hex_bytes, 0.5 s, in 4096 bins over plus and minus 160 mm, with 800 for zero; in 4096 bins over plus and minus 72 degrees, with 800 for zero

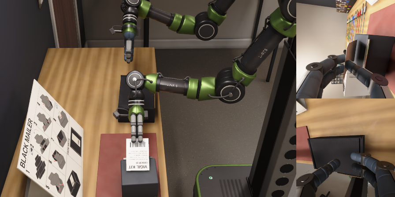R -72 895 1405, -3 94 -35, -2 35 94, 20, tips 0 -19 145, 12 18 147, -12 18 147. L -26 938 952, 4 12 -99, 0 99 12, 0, tips 0 6 144, 12 -6 146, -12 -6 146. Base. Camera 1974, 1 62 78, 100 -1 0

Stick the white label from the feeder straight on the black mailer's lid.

7F68037FE800800800D758008008008008008008008008007E48B41F17ACB4B895FFF800800800800800800800800800800800800
